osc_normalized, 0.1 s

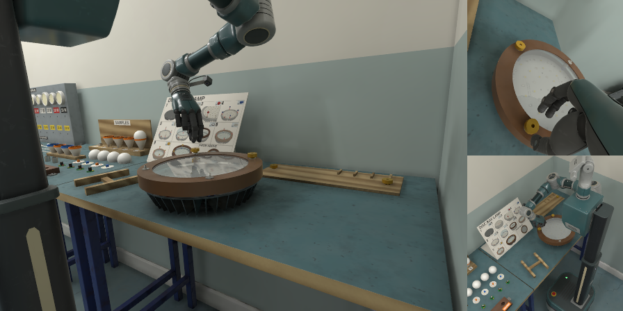R 373 7 138, 0 0 -100, -54 -84 -1, 33, tips 15 23 125, 24 71 125, 7 71 125, -10 40 66, -22 39 59. Base. Camera -248 -545 249, 82 54 -21, 54 -84 -5

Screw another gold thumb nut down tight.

[0.002, -0.002, -0.007, 0.000, 0.000, 0.000, 0.32, 0.000, 0.000, 0.000, 0.000, 0.000, 0.000, 0.000, 0.000, 0.000, 0.000, 0.000, 0.000, 0.000, 0.000, 0.000, 0.000, 0.000, 0.000]
